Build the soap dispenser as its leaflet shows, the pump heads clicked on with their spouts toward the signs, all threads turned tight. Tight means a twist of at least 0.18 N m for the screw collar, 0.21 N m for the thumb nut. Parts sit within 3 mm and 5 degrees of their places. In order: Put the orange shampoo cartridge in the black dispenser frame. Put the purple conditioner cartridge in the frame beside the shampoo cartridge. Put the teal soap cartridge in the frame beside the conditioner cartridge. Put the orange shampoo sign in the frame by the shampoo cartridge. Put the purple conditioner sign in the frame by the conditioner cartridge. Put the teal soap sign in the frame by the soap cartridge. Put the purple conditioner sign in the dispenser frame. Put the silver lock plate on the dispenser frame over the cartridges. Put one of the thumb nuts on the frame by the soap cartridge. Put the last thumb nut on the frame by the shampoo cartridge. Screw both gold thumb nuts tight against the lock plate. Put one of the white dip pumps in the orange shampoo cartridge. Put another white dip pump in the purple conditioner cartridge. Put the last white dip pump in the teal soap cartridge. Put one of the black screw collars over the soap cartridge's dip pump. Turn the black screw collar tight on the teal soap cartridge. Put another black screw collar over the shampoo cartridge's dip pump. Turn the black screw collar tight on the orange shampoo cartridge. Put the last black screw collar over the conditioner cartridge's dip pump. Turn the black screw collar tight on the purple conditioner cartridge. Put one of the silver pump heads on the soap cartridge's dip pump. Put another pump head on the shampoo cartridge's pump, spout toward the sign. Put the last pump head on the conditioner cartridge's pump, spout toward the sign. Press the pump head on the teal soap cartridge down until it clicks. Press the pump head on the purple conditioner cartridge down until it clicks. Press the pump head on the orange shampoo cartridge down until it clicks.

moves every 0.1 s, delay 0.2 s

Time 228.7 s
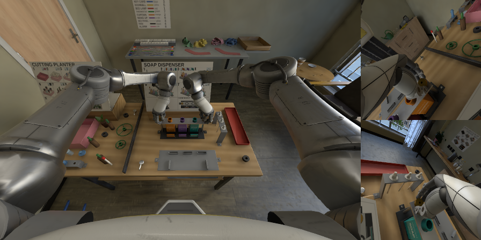C550 R535637365500600500558500419020t516533634i526568635m507569635r489543565e573553332 L470638365501600500546499589019t516467634i525432635m507432635r489456567e427556333 E500550

R501499498501551501500t501518495 L500498499501553501500t501483495r500499497
R500499498501552501500t501518495r500501498 L500498499500553501500t501483495r500499497
R500500499501550501500t501519494 L500498499500551500500t501483495r500499498
R501499499500540501500t501519494r500502499 L500498499500541500500t501483495r500499498
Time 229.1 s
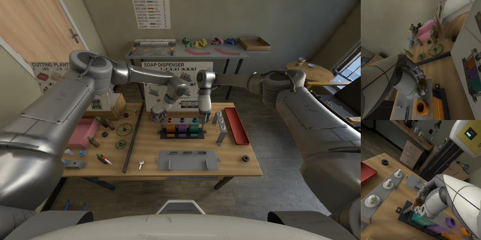C550 R535637365501600500486500401019t516532634i526567635m506568635r489544562e584560329 L470638365500600500596500529019t516467634i525432635m507432635r489456563e431547334 E500550

R500499499500528501500t501518494 L500498499500529500500t501483495r500498499
R500500499501515501500t501518494 L499498499500516500500t500483495i499510497
R500499499501506501500t501518494 Lt500483495
Rt501515495i499494498m500492497 L500499499t500483495
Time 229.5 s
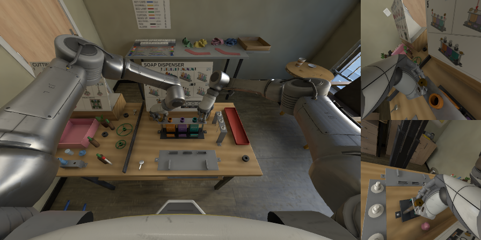C550 R535637365501600499433500426019t516533634i526567635m506569635r489546560e599563323 L470638365500600499595500468019t516467634i525432636m507432635r489454560e428538334 E500550

Rt500512497i499495499m500493498 Lt500483495i498509497
R500499499501499500500t500509498i499496499m500495498 Lt500487496i499506498m500506497
R500499499501497500500t500503499i500499499m500498499 L500498499500497500500t500496499i500502499m500502499
R500499499500494499500t500500499i500500499m500500499 L500498499500494500500t500501500i500499500m500499500
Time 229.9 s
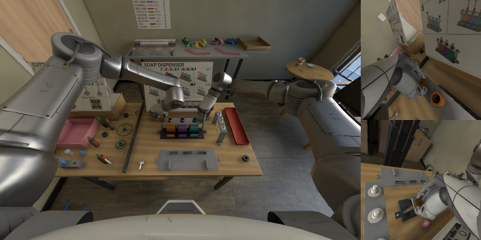C550 R536637365500600499429499430020t516533634i526568635m507569635r489546560e601563322 L470638365500600500593500463018t516467634i526432635m507432635r489453560e428538334 E500550

R500499499500487499500t500499500i500501500 L500499499500486500500
R499499499500478500500m500501500 L499499499500477500500t500501500i499500500
R499499499500465500500t500499500i500501500 L499499499500464500500t500501500i500499500m500499500
R499499498500455499500t500498500i500502500m500503500 L499499499501453500500t500503500i500497500m500497500
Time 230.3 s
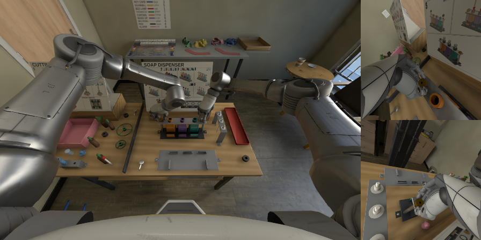C550 R536637365500600500437500423022t515532634i526570635m507570635r489547560e598563323 L470637365500600500596500474022t515469634i527431636m507430635r489453560e429539334 E500550

R498499499500450499500t499496500i500505500m500505500r500499503 L499500499500448500500t499505500i500494500m500495500r500501503
R498499499500449499500i500504500m500505500r500499506 L499500499500448499500t499504500m500495500r500501505
R499498498500449499500m500502500 L499500499500448499500t500502500i499497500m500498500r500501506
R499498497501449499500r500499506 L499499498500448500500r500501506
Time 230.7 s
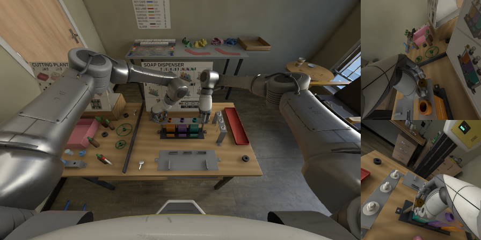C550 R536638365499600500492500400027t515529634i526572635m507573635r489546561e584560329 L470637365500600500593500537028t515472634i526428636m507427635r489453561e431548334 E500550

R499498498501449499500m500499500r500499505e478480506 L499499498500448500500i500501500r500501505
R499498498500450499500r500498504 L499500499501449500500r500502504e482517496
R499498499500449499500 L498500499501448500500
R500498499500449499500r500499501 L498499499501448499500
